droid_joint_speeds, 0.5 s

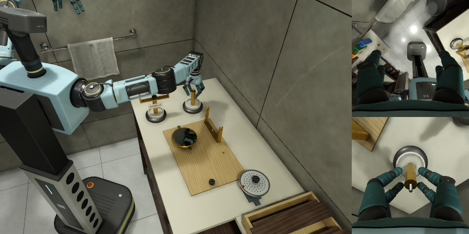R joints 101 59 -117 58 -76 78 95, 530 -510 110, -1 0 -100, 17 99 0, 30, tips 19 -23 131, 19 23 131, -19 23 131, -19 -23 131. L joints 145 7 -131 41 -34 115 -64, 492 147 514, 0 0 -100, 0 -100 0, 112, tips 19 66 131, 19 -66 131, -19 -66 131, -19 66 131. Torso joints 732. Base. Camera -524 -781 986, 67 24 -70, 33 -94 -1

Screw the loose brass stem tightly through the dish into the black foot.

[-0.06, -0.03, 0.09, -0.01, -0.03, 0.01, -1.71, 0.73, 0.000, 0.000, 0.000, 0.000, 0.000, 0.000, 0.000, 0.000, 0.000, 0.000, 0.000, 0.000, 0.00, 0.00, 0.00, 0.00, 0.00, 0.00, 0.00, 0.00, 0.000, 0.000, 0.000, 0.000, 0.000, 0.000, 0.000, 0.000, 0.000, 0.000, 0.000, 0.000, 0.000, 0.000, 0.000, 0.000]
